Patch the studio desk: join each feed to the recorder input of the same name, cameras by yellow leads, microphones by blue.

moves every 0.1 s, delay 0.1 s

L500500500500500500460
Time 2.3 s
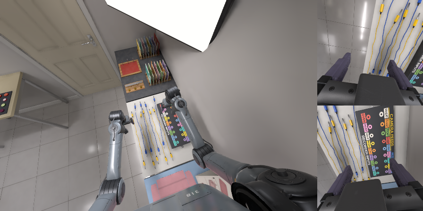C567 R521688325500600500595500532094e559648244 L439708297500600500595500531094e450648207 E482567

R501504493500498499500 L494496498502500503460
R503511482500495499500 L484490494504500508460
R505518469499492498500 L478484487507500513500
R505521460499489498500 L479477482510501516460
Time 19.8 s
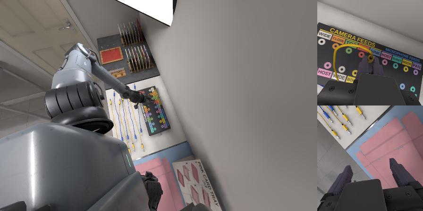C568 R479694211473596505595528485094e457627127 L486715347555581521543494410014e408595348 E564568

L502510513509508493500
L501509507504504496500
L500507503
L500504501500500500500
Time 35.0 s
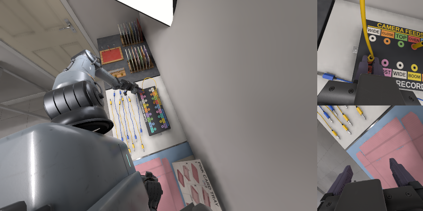C568 R479694211473596505595528485094e457627127 L459729381560578519533498406015e411602346 E564568

L500514499
L499516499
L499516499
L499514499
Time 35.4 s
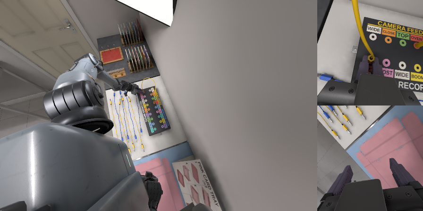C568 R479694211473596505595528485094e458627127 L459733381560577519533498406013e412605345 E564568

hold
hold
L500505500500499501500
L500501500500500501510
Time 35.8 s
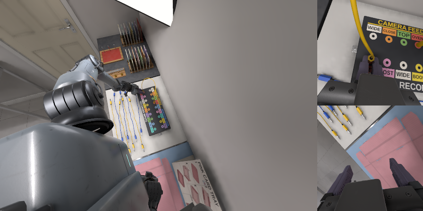C568 R479694211473596505595528485094e458627127 L459733381561577519533498405013e412607344 E564568

L500500500499500501500
hold
hold
hold
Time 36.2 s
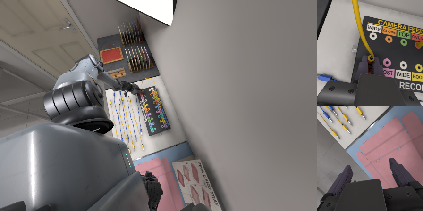C568 R479694211473596505595528485094e457627127 L459733381560578519533497406022e412606345 E564568

L500500500500500500500
L499498500
L492488497
L483476495
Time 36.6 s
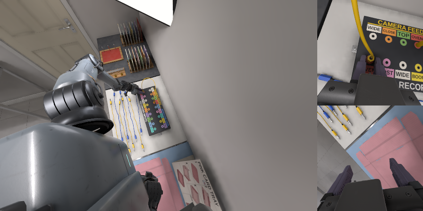C568 R479694211473596505595528485094e457627127 L458732380560577519533497406023e412606345 E564568

L473466492498500502500
L468463486496499506500
L469468480490497513500
L473476474485496520504
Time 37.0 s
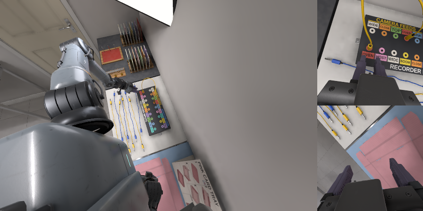C568 R479694211472596505595528485094e457627127 L446718375554583516535495406023e407589350 E564568

L481483471482496523500
L486488468481496523500
L491492465480495523500
L494496464480494523500
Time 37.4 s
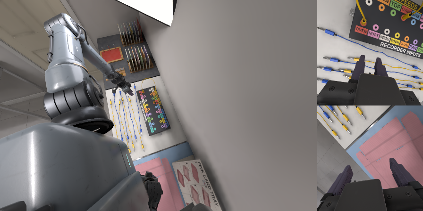C568 R479694211473596505595528485094e457627127 L438710362524597494544484412027e409569354 E564568

L499499463480493522500
L502502461480492521500
L506505458480488520500
L509507457481485519500
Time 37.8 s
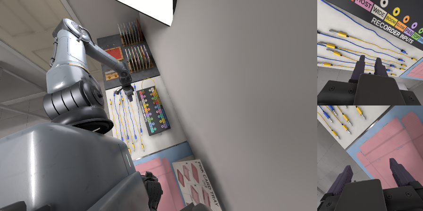C568 R479694211473596505595528485094e457627127 L438710345496594466561476424027e411575355 E564568

L511510457482482517500
L513513458484479515500
L514515459487477513500
L514516462489475512500
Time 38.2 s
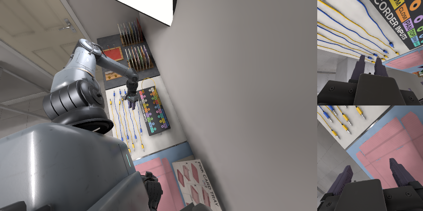C568 R479694211473596505595528485094e458627127 L443715327489580441585477452027e416593352 E564568

L514517465490474511500
L514517468491473510500e500521489
L514518471492473508500
L513519474493473508500
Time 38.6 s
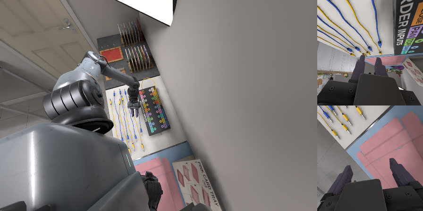C568 R479694211473596505595528485094e457627127 L449722312503569428599488493027e417605348 E564568

L512520477493474507500
L510519481494477505500
L508517486496483504500
L505515491497489503500
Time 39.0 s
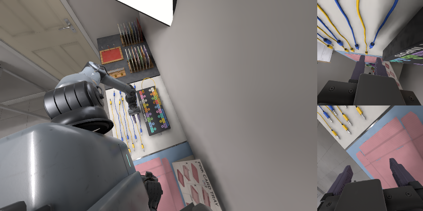C568 R479694211473596505595528485094e457627127 L454731302524563426596498529027e414614340 E564568

L504509496
L501503499
hold
L499500500500500500500
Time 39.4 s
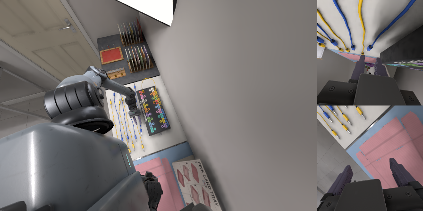C568 R479694211473596505595528485094e457627127 L456734301528562426593501536027e414618337 E564568

L500501498500500500497
L503505491
L506510483500500499500
L507514478
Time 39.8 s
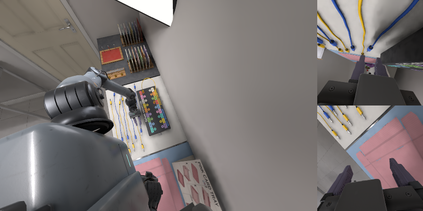C568 R479694211473596505595528485094e457627127 L457735298528562426593501536027e414619336 E564568

L507517478
L506517482
L504515487
L502512492
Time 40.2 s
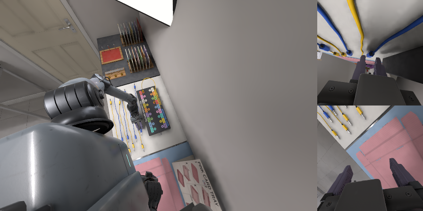C568 R479694211473596505595528485094e457627127 L459742289528561426593500536024e417626331 E564568

L502508496
L501504498
hold
hold
